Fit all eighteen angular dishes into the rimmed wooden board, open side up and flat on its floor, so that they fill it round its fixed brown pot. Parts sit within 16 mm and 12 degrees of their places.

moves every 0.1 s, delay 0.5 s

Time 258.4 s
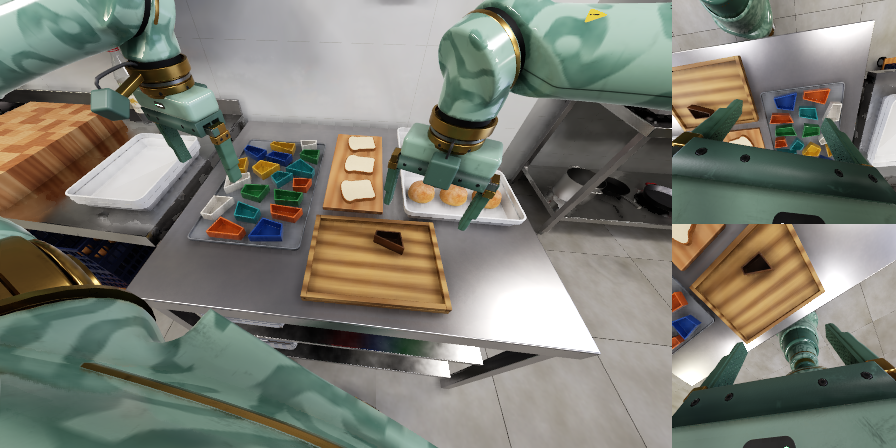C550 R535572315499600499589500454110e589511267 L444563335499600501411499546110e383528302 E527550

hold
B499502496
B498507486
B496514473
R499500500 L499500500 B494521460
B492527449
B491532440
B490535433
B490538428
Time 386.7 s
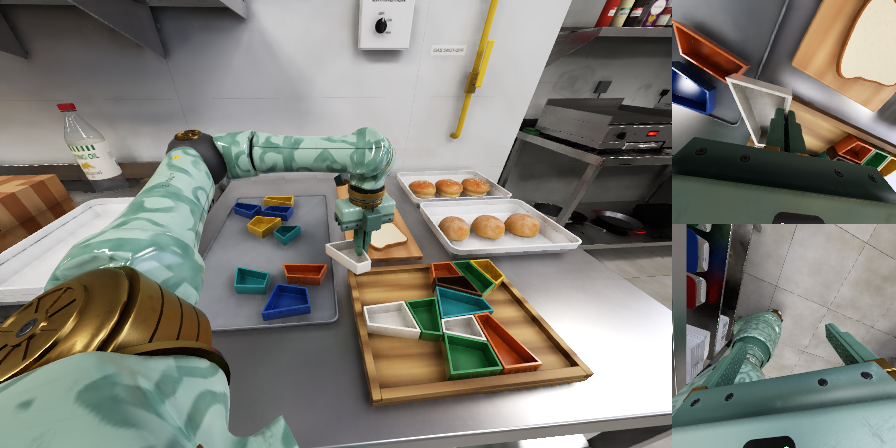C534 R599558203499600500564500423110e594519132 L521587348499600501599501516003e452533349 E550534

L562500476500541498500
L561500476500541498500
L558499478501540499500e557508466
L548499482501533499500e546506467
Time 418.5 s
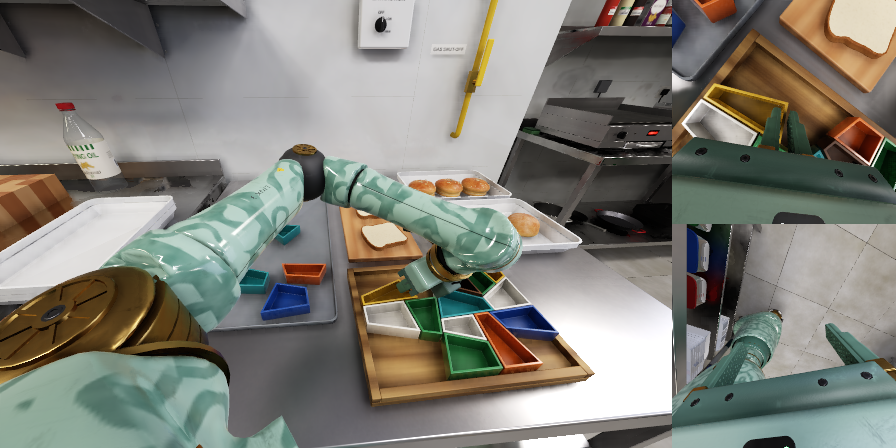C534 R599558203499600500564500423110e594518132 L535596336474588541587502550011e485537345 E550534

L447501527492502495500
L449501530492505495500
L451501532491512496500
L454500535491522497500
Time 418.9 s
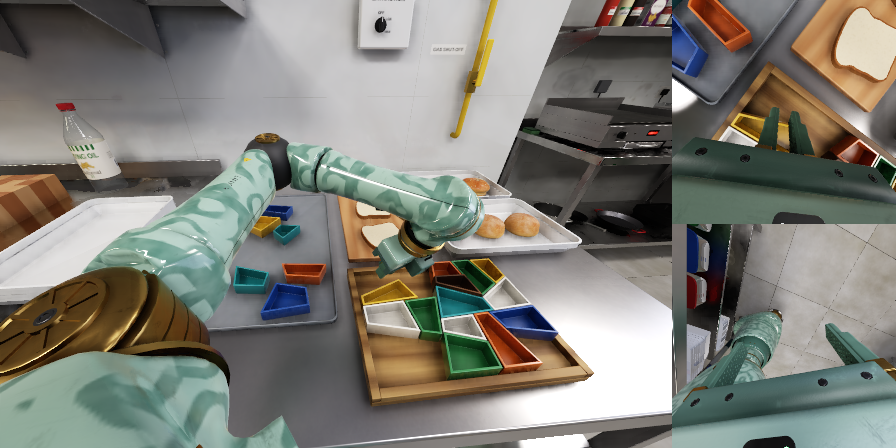C534 R599558203499600500564500423110e594519132 L520591342479592534587501549015e464536350 E550534

L456500538492531497500
L458500541492537498500
L460499543491539499500
L462500544491539500500
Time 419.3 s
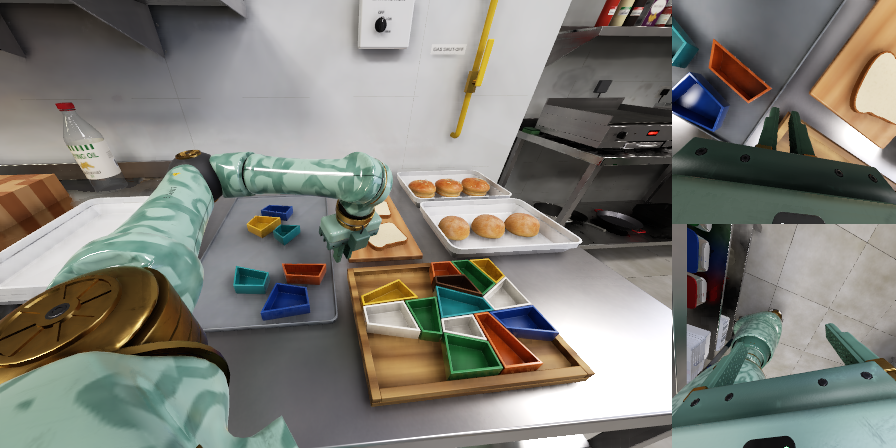C534 R599558203499600500564500423110e594519132 L498591355489597522591501541015e432543345 E550534

L467501540493535501500
L474501533495528502500
L484503522497519502500
L493506511498510502500
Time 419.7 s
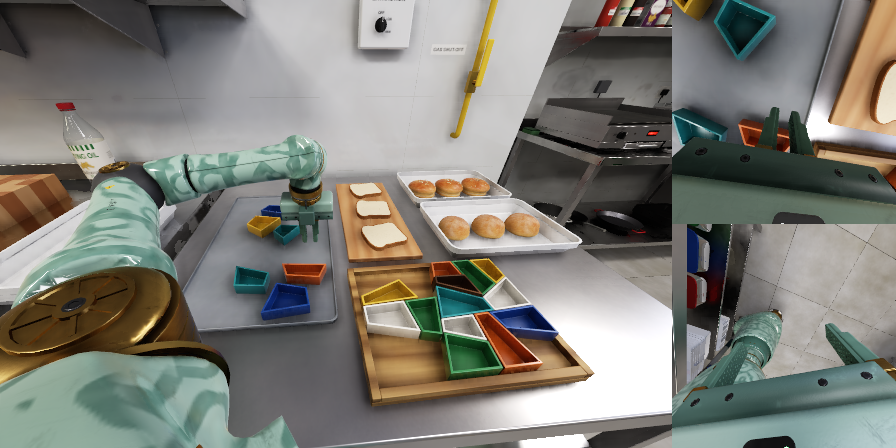C534 R599557203499600500564500423110e594519132 L479591373500599510600501491015e414543336 E550534

L498505504500504501500
L500502501
hold
hold
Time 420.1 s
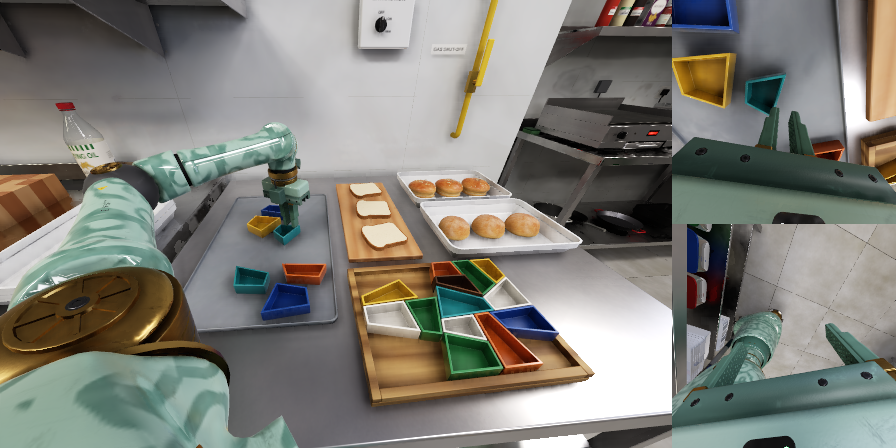C534 R599557203499600500564500423110e594519132 L467592387501600500587499451015e415543336 E550534

hold
hold
hold
L500504499
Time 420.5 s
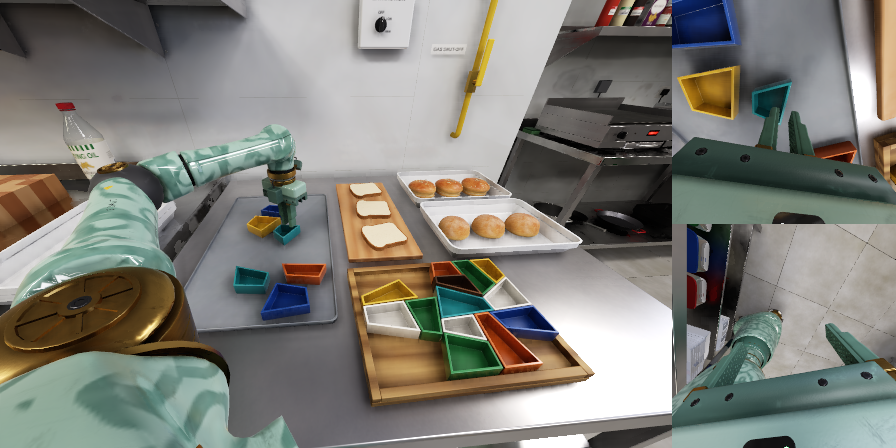C534 R599557203499600500564500423110e594519132 L467594388500600500585500448015e415543337 E550534

L500510499500500501500
L500515500
L500517500
L500515500
L500512499
L500507499
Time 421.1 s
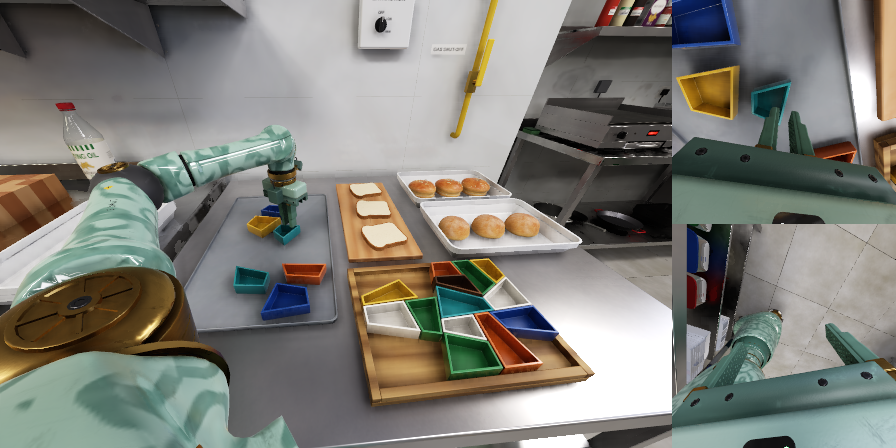C534 R599558203499600500564500423110e594519132 L467595388500600500585500448015e415544337 E550534

L500503500500500500500
L499501500
L499500500500500500485
hold
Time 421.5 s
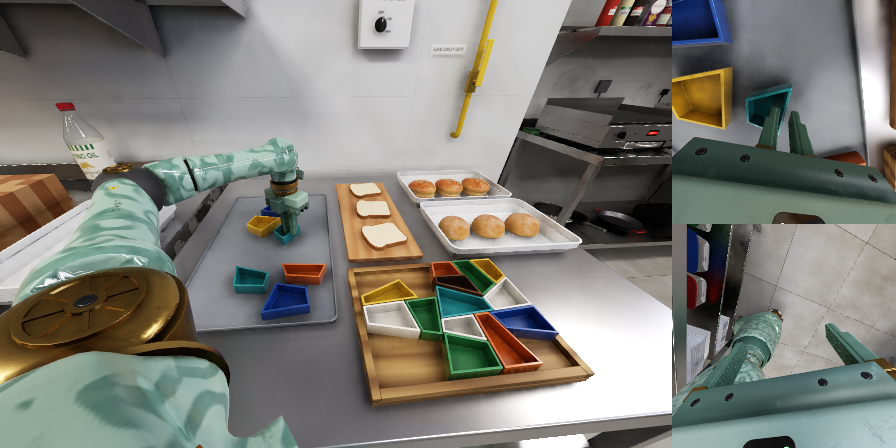C534 R599557203499600500564500423110e594519132 L467602388499600500585501448015e416544337 E550534

hold
hold
L500499500
L500494500
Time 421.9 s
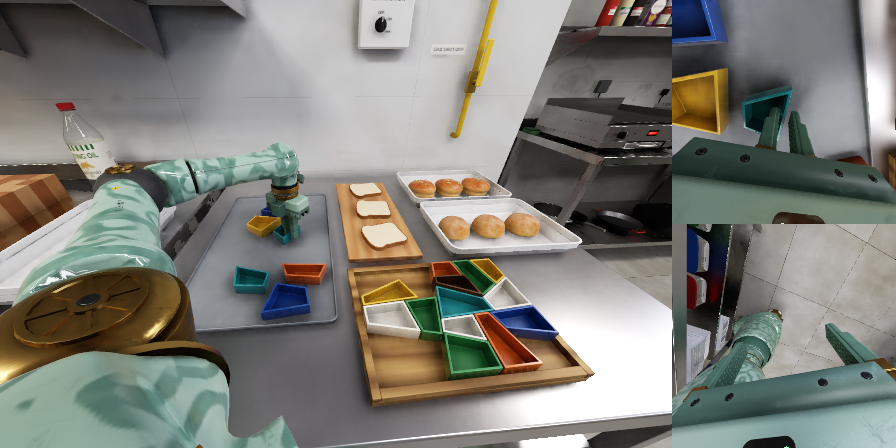C534 R599558203499600500564500423110e594519132 L467604388499600500585501448015e416544337 E550534

L500488499
L502477498500498500500
L506468495500495500500
L516468490500488500500
L527474484499479500500
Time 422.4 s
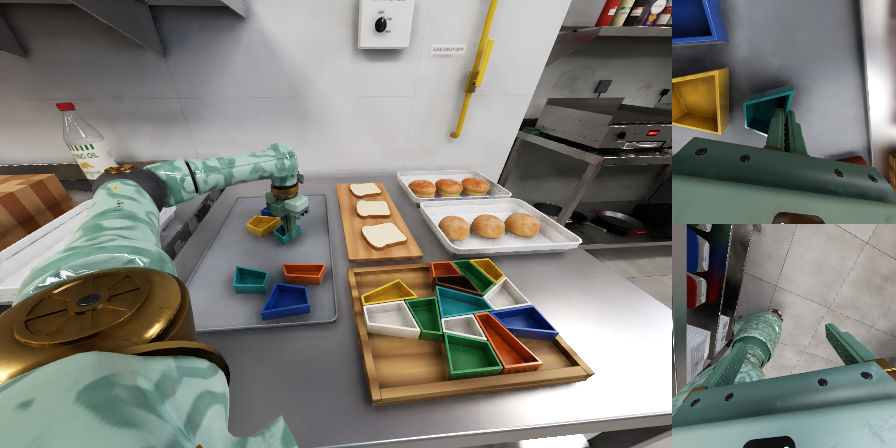C534 R599558203499600500564500423110e594519132 L467603388499600500585501448003e416544337 E550534

L538485477499470501500
L545493472499464501500
L549498469499462500500e524496513
L549499469500461499500
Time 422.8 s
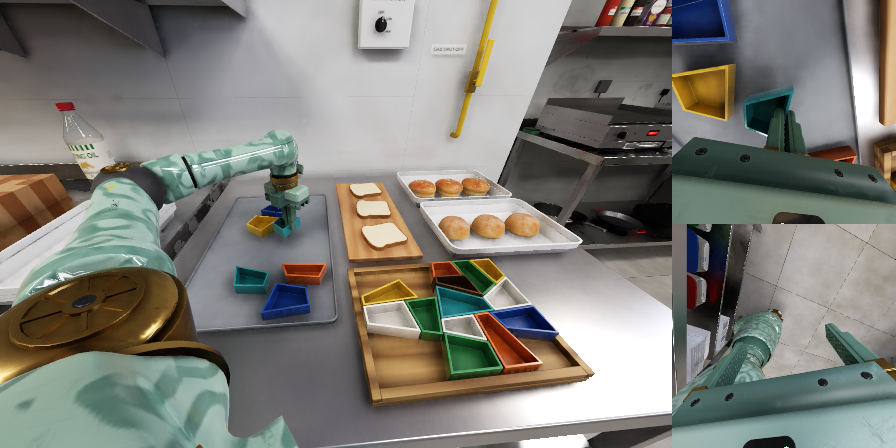C534 R599557203499600500564500423110e594518132 L469593386500600500588501453003e417543337 E550534

L548498470500460500500
L548500469499460500500
L549500470499461500500
L549499470500461500500
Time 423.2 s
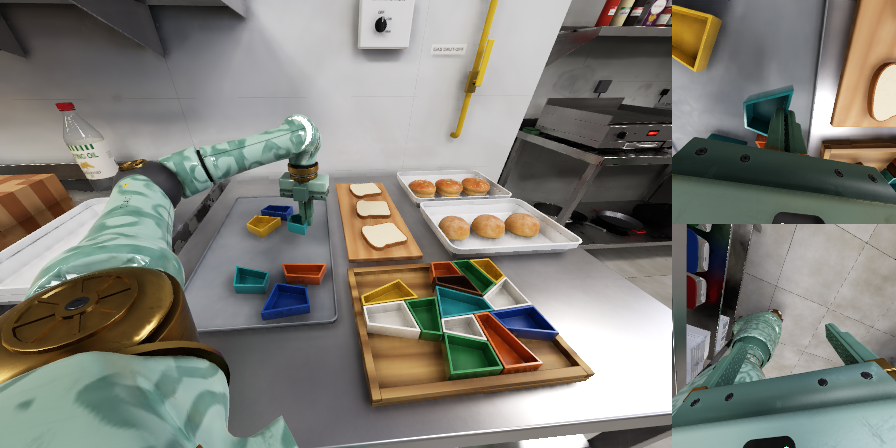C534 R599558203499600500564500423110e594518132 L486587376499600499600501498003e425543342 E550534

L549499470500460500500
L548499470500460499500
L547499471500461499500
L545499472500464500500
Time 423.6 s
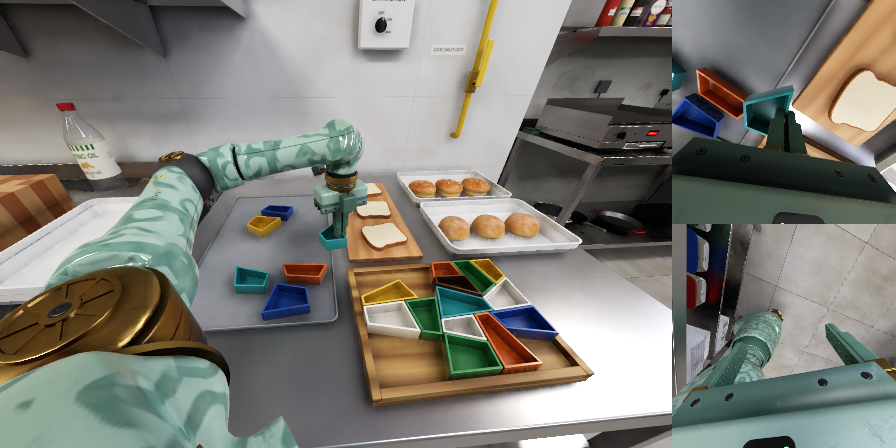C534 R599558203499600500564500423110e594519132 L508587363499600500584501555003e440541348 E550534

L537499477500470500500
L527500483500478499500
L515502490499487499500
L505502496
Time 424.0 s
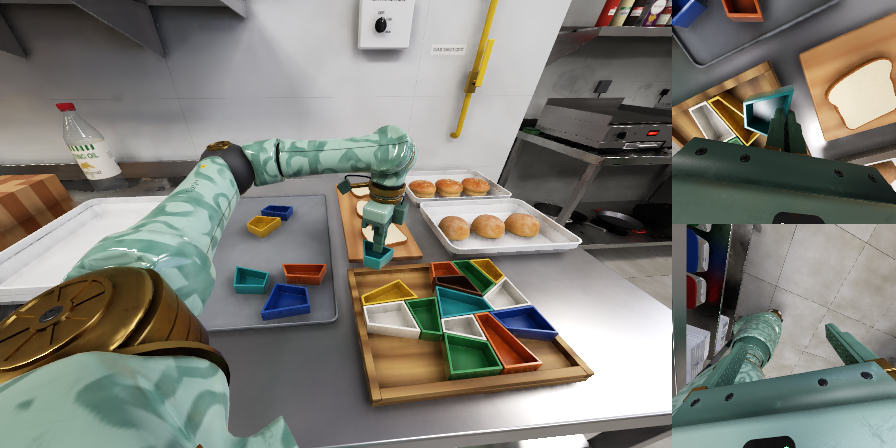C534 R599558203499600500564500423110e594518132 L529587350500600500538500592003e460537350 E550534

L501501499500498500500
L500500500
hold
hold
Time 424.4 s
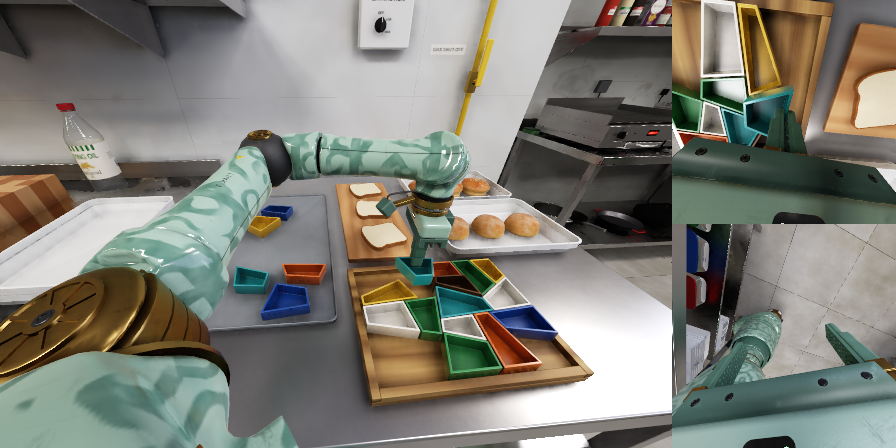C534 R599558203499600500564500423110e594519132 L544587341500600500499500600003e472533348 E550534

hold
hold
hold
hold
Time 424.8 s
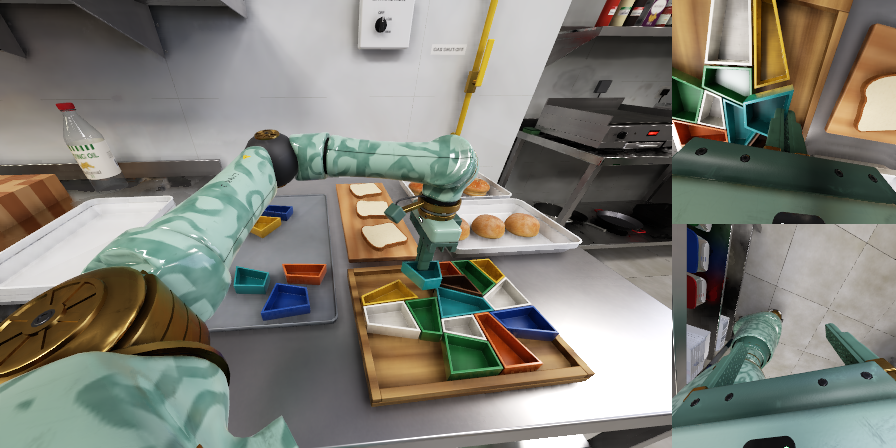C534 R599558203499600500564500423110e594519132 L545588341500600500496500600003e473534348 E550534

hold
L499500500
L499502501
L499504501499501500500
L499505502
L499504502
L499504501
L500504499
L500505499
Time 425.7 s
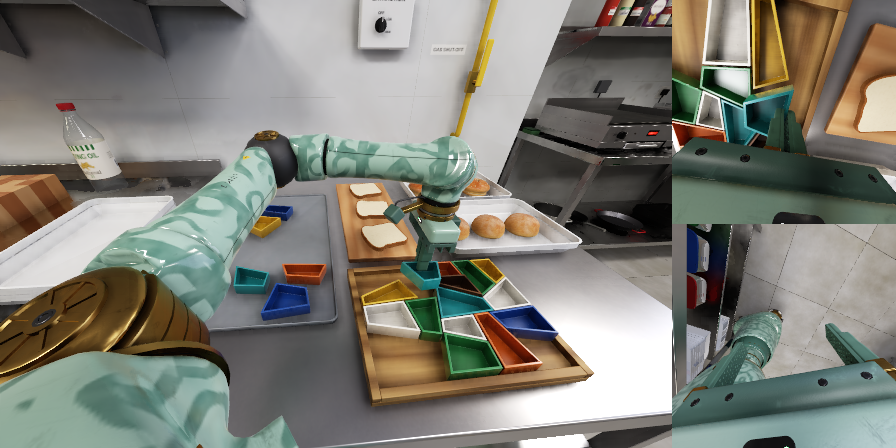C534 R599558203499600500564500423110e594519132 L545589341499600499497501600003e473534348 E550534

L500505500
L499504500
L500504499
L500504498
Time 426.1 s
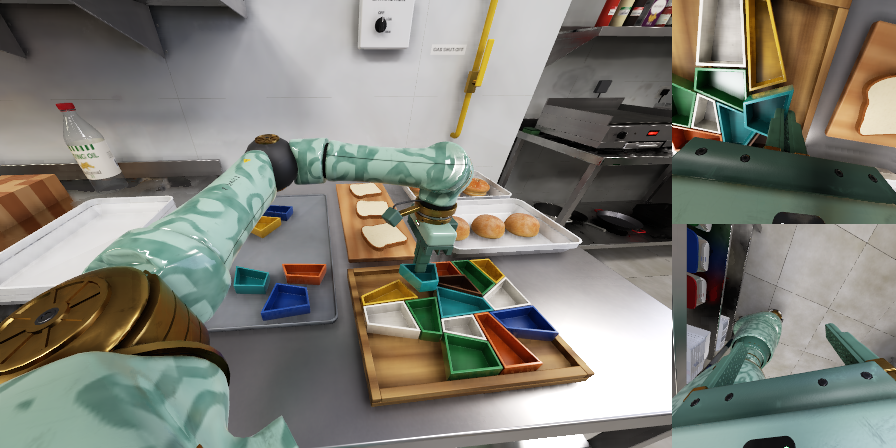C534 R599558203499600500564500423110e594519132 L544592341500600499497501600003e472536349 E550534

L500504498
L500504498
L500505498
L500505499
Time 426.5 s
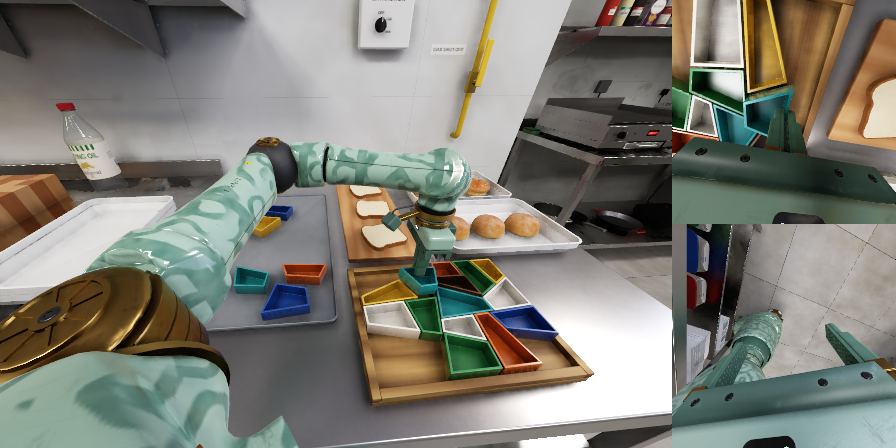C534 R599558203499600500564500423110e594519132 L545594341500600499497501600003e472537349 E550534

L500504499
L500504499
L500505500
L499505500
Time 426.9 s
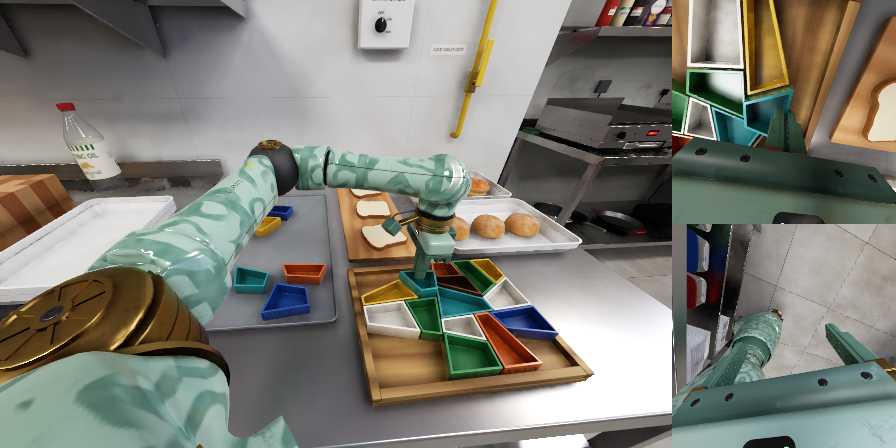C534 R599558203499600500564500423110e594519132 L545596341500600499497501600003e473538349 E550534

L499504500
L500504500
L500503500
hold
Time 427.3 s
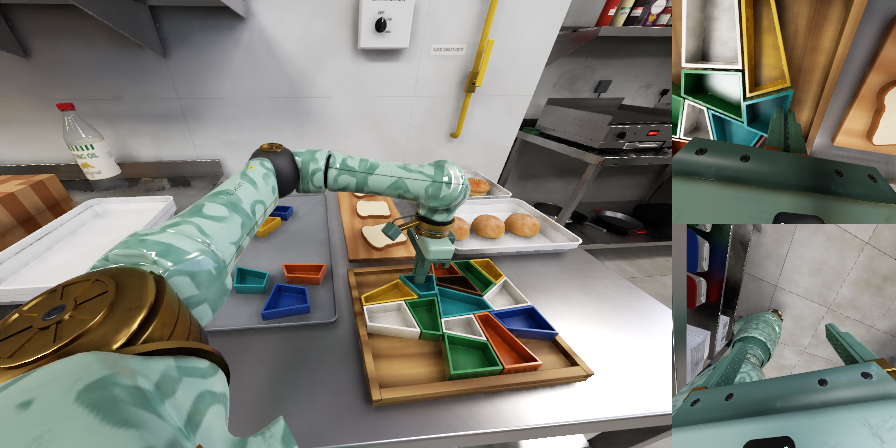C534 R599558203499600500564500423110e594519132 L545599341499600499497501600003e473539349 E550534

L499501499
L499501499500500500500
hold
L500499500
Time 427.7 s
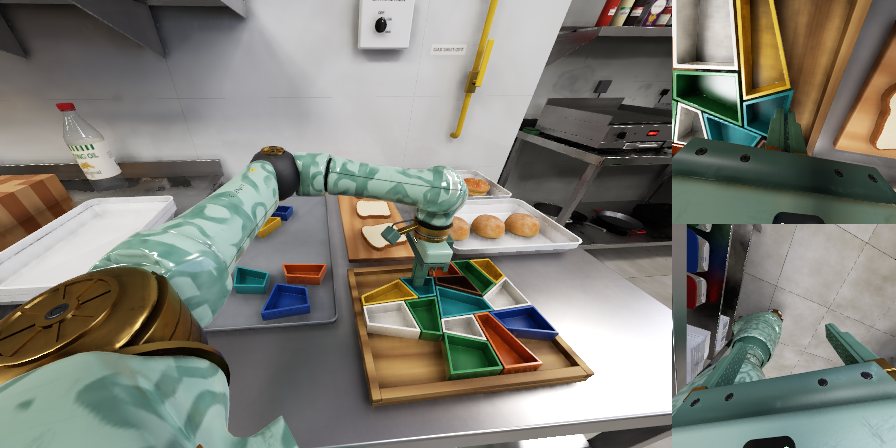C534 R599558203499600500564500423110e594519132 L545600341500600499497501600003e473541349 E550534

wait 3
L499500500500500500510
L499500500500500500508
hold
hold
L500497499
L500493499
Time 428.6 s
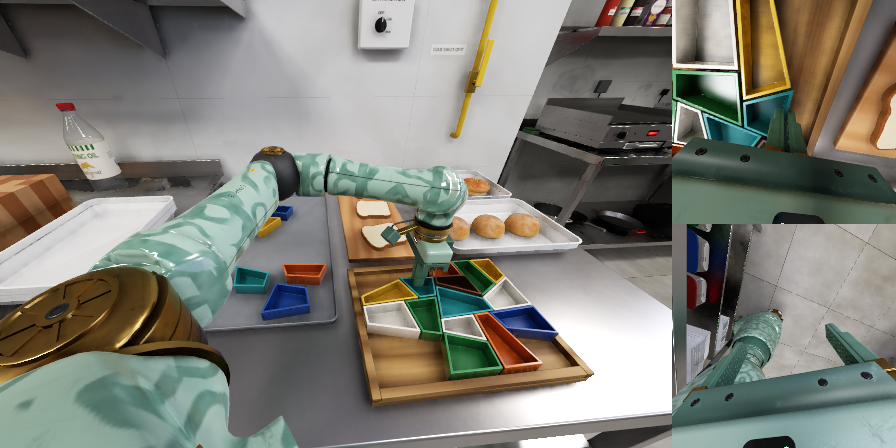C534 R599558203499600500564500423110e594519132 L545600341500600499497501600005e473541349 E550534

L496487500
L488480502
L477479505500500500504
L462486508500501500500
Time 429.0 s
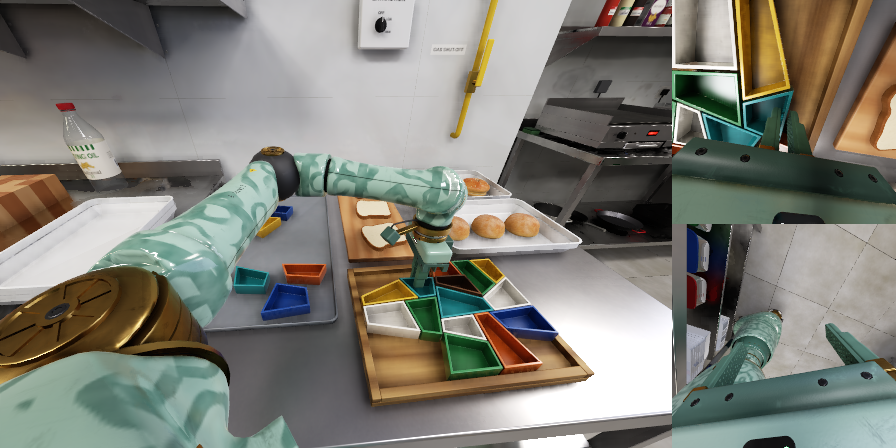C534 R599558203499600500564500423110e594519132 L545600341500600499497501600011e473540349 E550534

L449494511
L442499512500502500500
L439500513
L437500513500501501500
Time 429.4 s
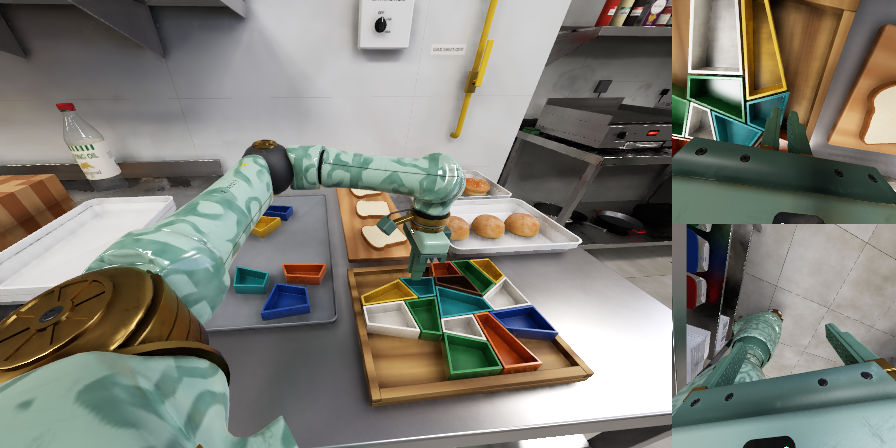C534 R599558203499600500564500423110e594519132 L540593342500600499497501600015e467537349 E550534

L438500513500501501500
L439500513500502501500
L443501512
L454502509500501501500
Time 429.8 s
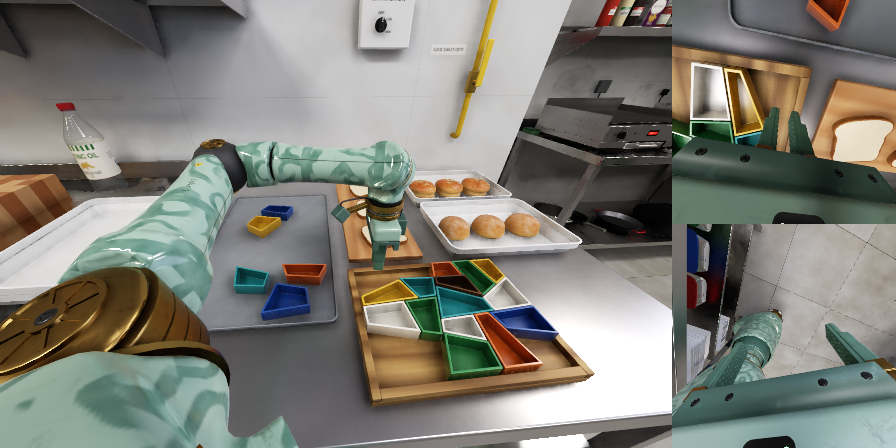C534 R599558203499600500564500423110e594519132 L516591347501600500499500600015e443538348 E550534

L468503507
L483505504
L494505501
L498503500
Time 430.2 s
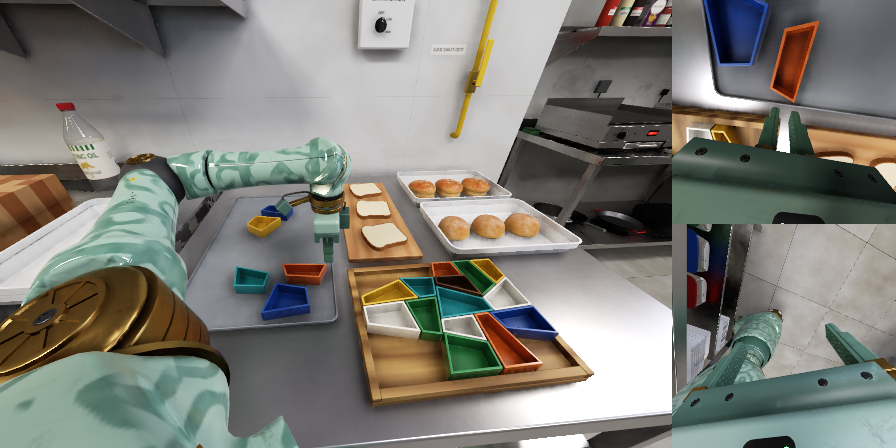C534 R599558203499600500564500423110e594519132 L490592353501600500501500600015e419542339 E550534

hold
hold
hold
L500500500
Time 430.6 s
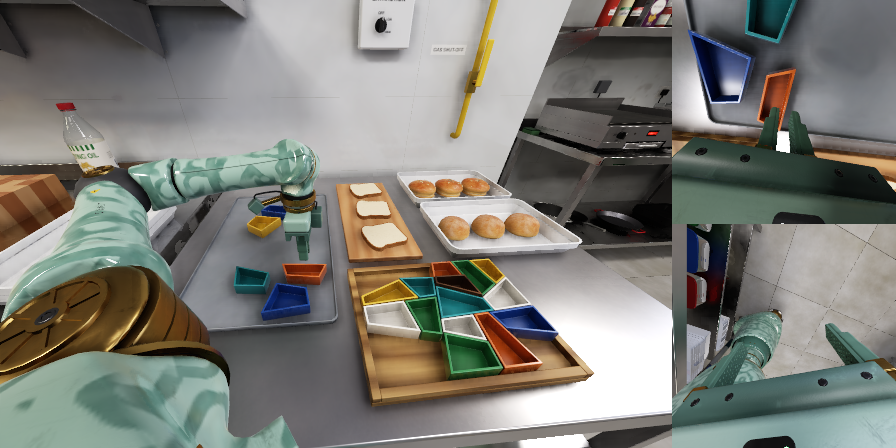C534 R599558203499600500564500423110e594519132 L481593355500600500502500600015e412544334 E550534

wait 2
L500504500
L500509501
L499514501
L499517500501500500500
L499516500
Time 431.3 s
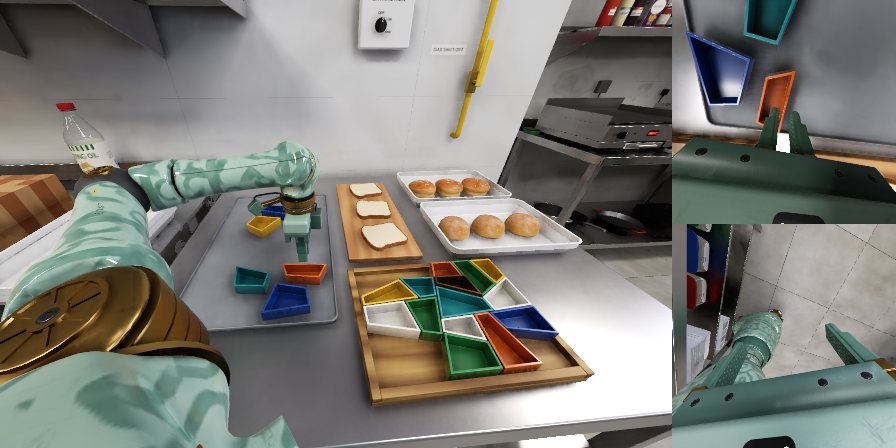C534 R599558203499600500564500423110e594519132 L481594355500600500502500600015e412544334 E550534

L500511500
L500507500
L500504500
hold
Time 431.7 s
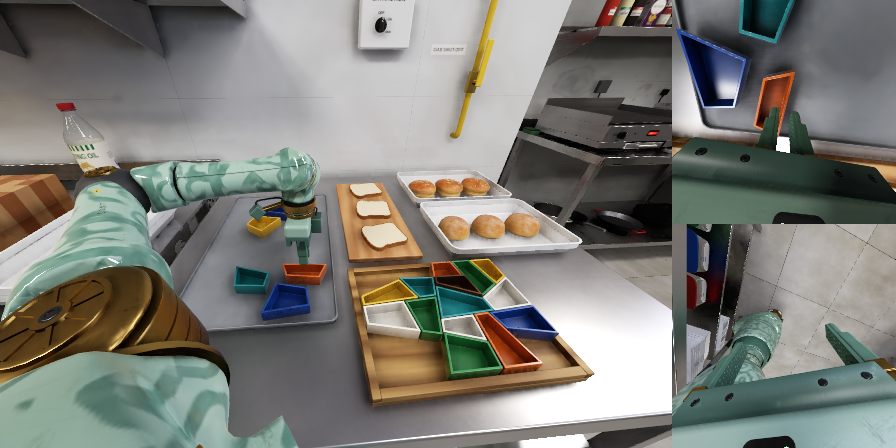C534 R599558203499600500564500423110e594519132 L481599355500600500501500600015e412544334 E550534

L500500499500500500485
hold
hold
hold
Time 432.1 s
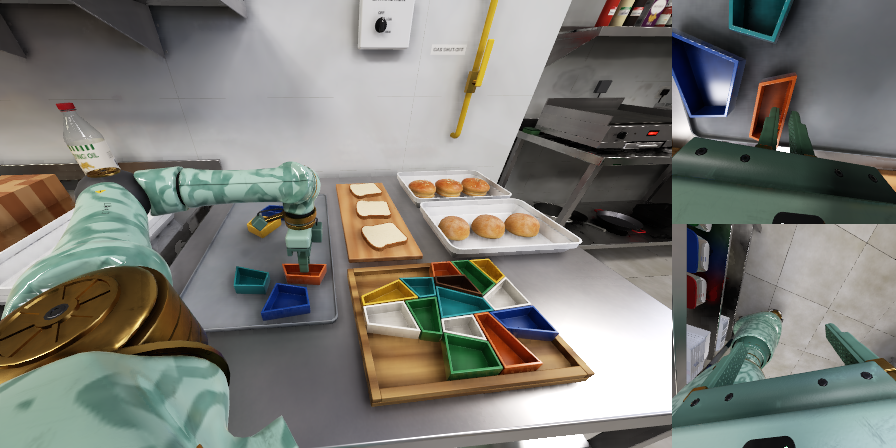C534 R599558203499600500564500423110e594519132 L481603355500600500501500600015e412544334 E550534

L499498500
L499493500
L500487500
L503476500
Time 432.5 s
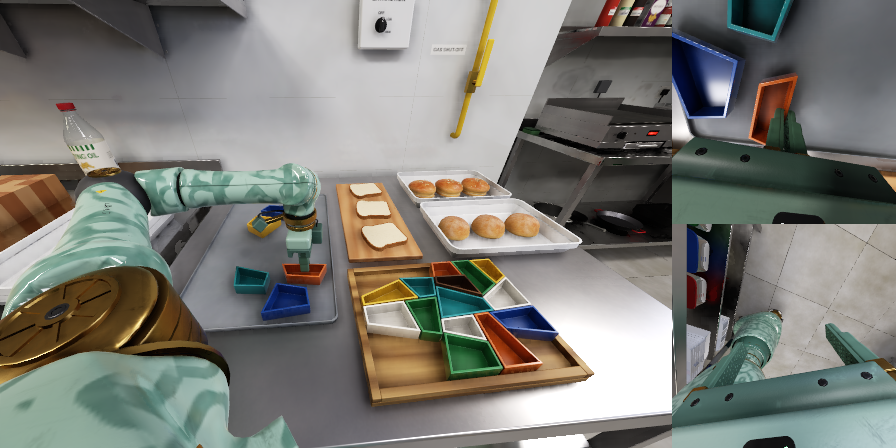C534 R599558203499600500564500423110e594519132 L481604355500600500502500600003e412544334 E550534

L509467499
L522468498500499500500
L537475498500498500500
L551486497499498500500e547488526
L561495496500497500500e556486525
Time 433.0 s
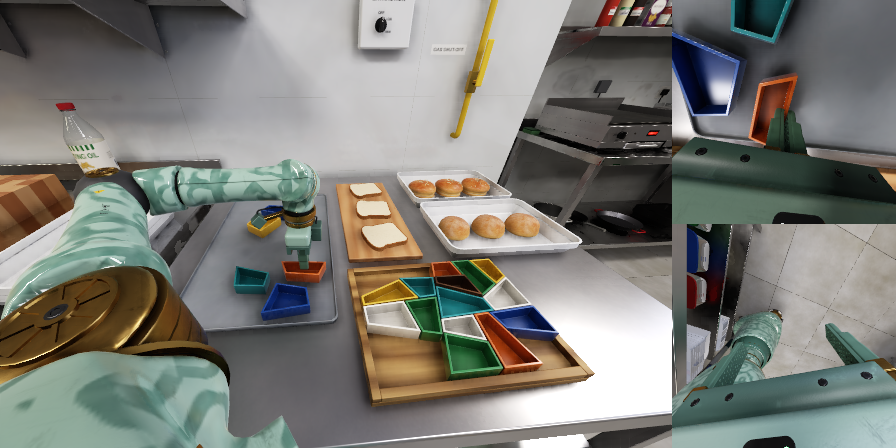C534 R599558203499600500564500423110e594519132 L481600355500600501501499600003e412544334 E550534

L564498496500497500500
L565499496500497499500
L564499496500496498500
L561499495
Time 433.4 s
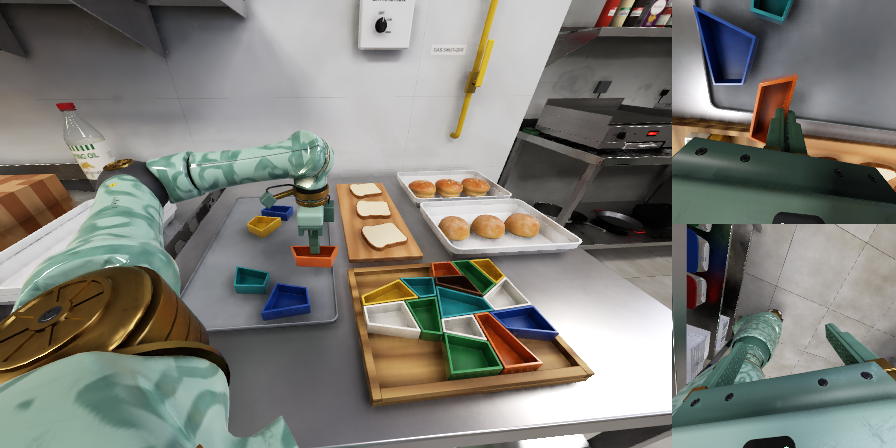C534 R599558203499600500564500423110e594519132 L493588354500600500500500600003e426541342 E550534

L552500496501498499500
L539501497501498499500
L522502499
L509503500500499499500
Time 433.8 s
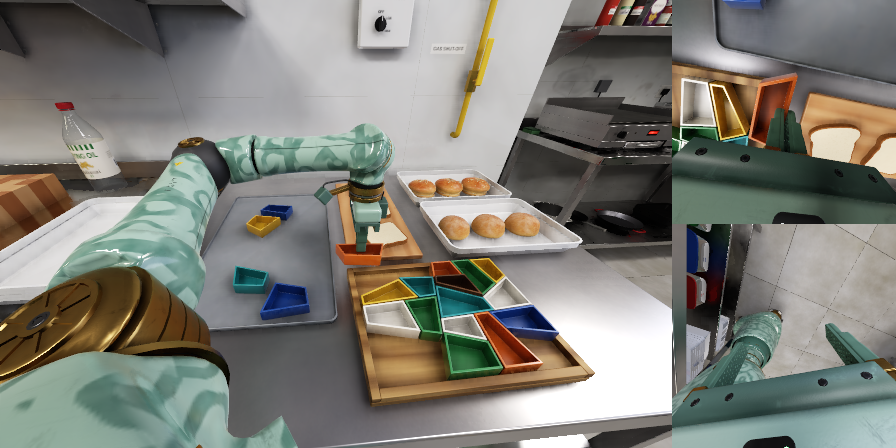C534 R599557203499600500564500423110e594518132 L521586353499600500495500600003e452535349 E550534

hold
hold
hold
hold
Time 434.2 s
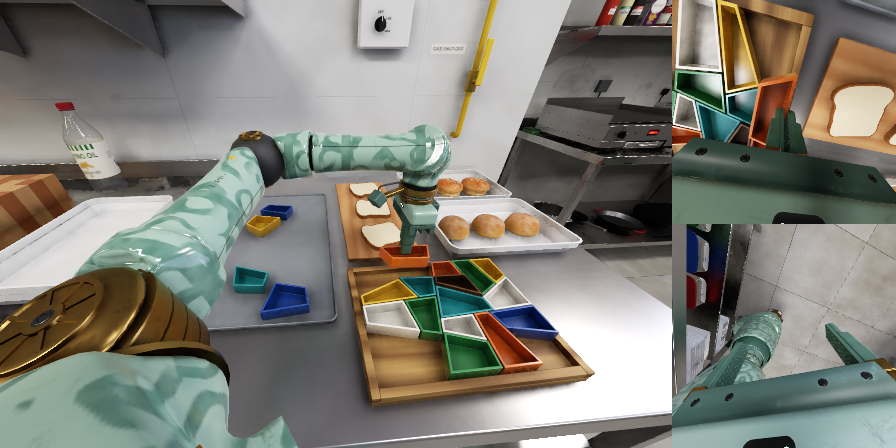C534 R599557203499600500564500423110e594518132 L541587351499600500491500600003e469534349 E550534

hold
hold
hold
hold
hold
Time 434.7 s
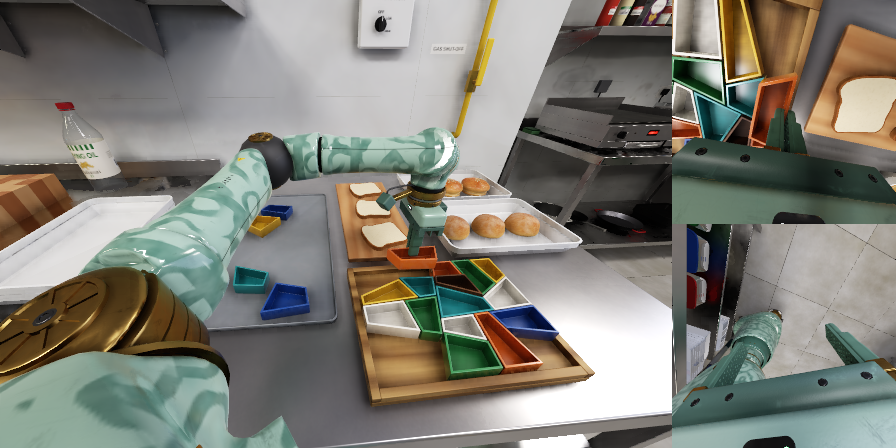C534 R599557203499600500564500423110e594518132 L542588351500600500491500600003e470535349 E550534

L500501500
L499503501
L499504501
L499504501
L499504501499499500500
L499504501
L499505500
L499505499
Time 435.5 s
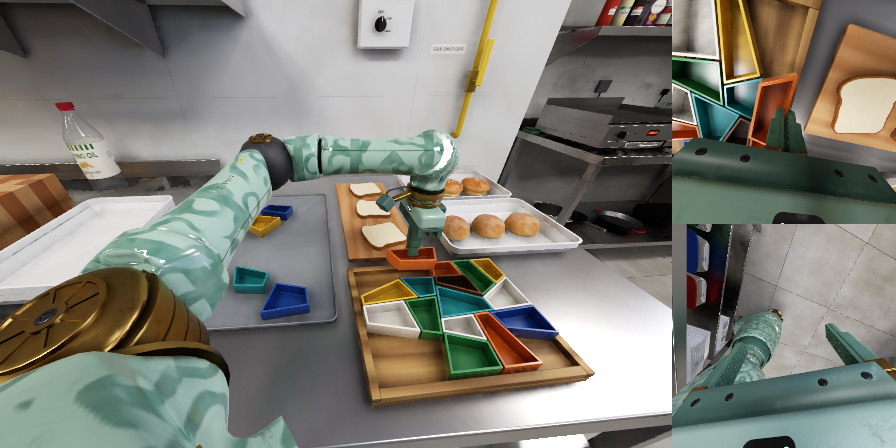C534 R599557203499600500564500423110e594518132 L542589352500600500491500600003e470536349 E550534

L500504499
L500504500
L500504499
L500504498
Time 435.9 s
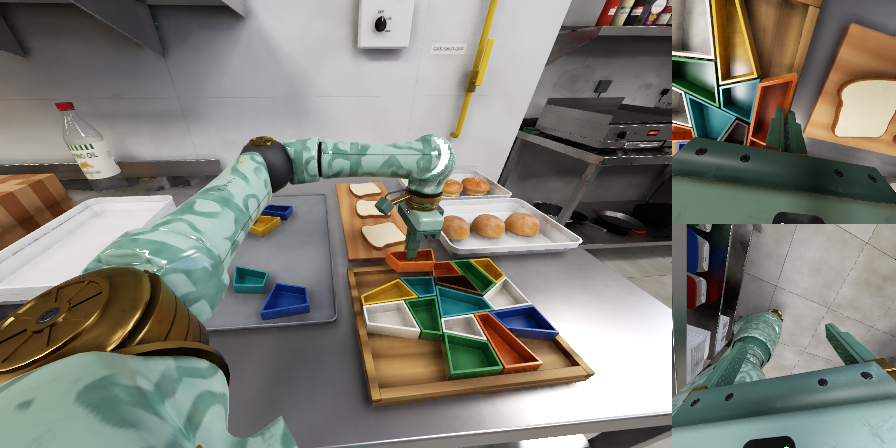C534 R599557203499600500564500423110e594518132 L542591352500600499490501599003e470537349 E550534

L501504497
L501504497
L501504498
L500504499
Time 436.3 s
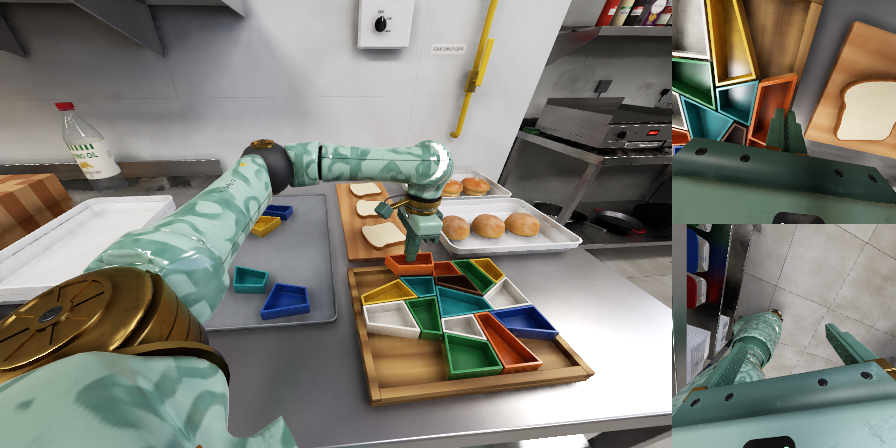C534 R599557203499600500564500423110e594518132 L542594352500600499490501599003e470538349 E550534

L499505500
L499505500
L500504500
L500504500
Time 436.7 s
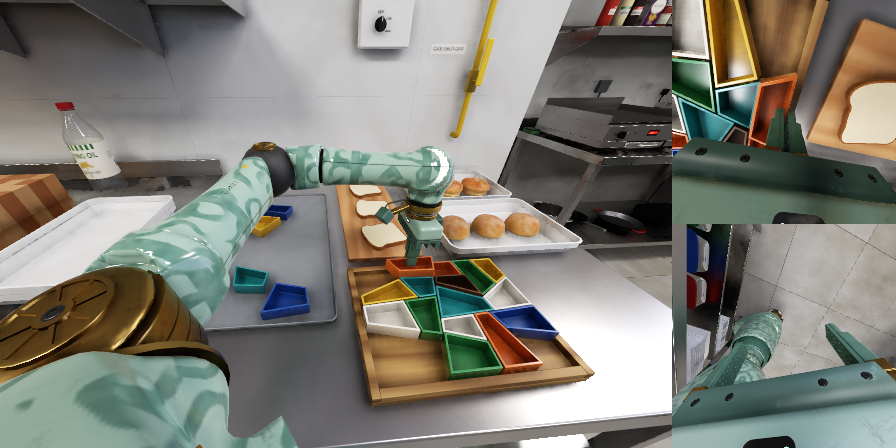C534 R599557203499600500564500423110e594518132 L543596351500600499490501599003e470539349 E550534

L500504500
L499505500
L499504500
hold
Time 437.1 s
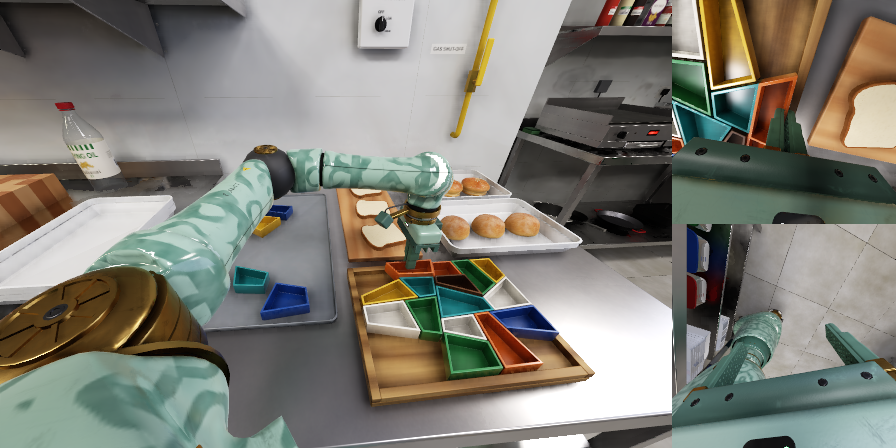C534 R599557203499600500564500423110e594518132 L543598351500600499490501599003e470540349 E550534

hold
hold
L500499500
hold
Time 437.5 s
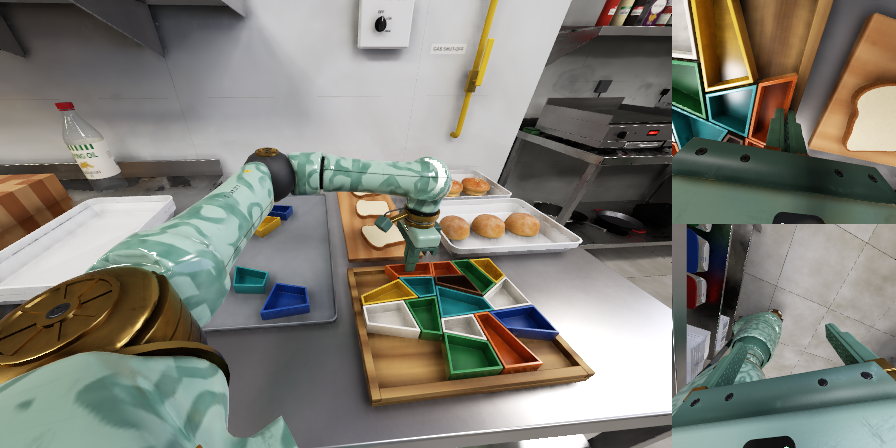C534 R599557203499600500564500423110e594518132 L543600351500600499490501600003e470541349 E550534

hold
hold
L499500500500500500510
L499500500500500500508
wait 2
L500499499
L500496499
L499491500
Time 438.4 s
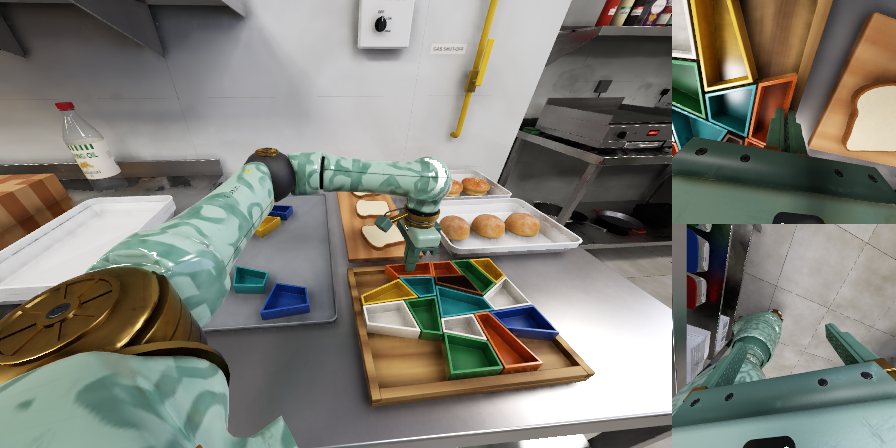C534 R599557203499600500564500423110e594518132 L543600351500600499490501599013e470541349 E550534

L494484503500503500500
L486478506500507500504
L473481512500514500500
L460489519500521500500
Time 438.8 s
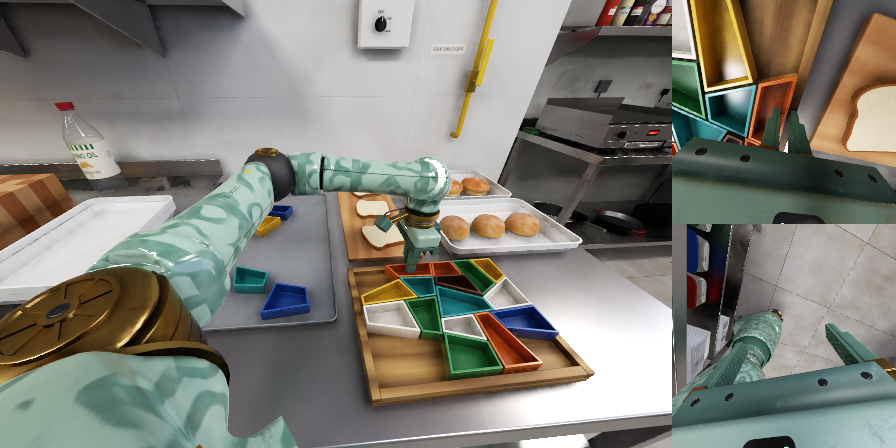C534 R599557203499600500564500423110e594518132 L543599351500600499490501599011e470541349 E550534

L450496524500525500500
L445499527500528500500
L443500528501530500500
L443500527501530500500
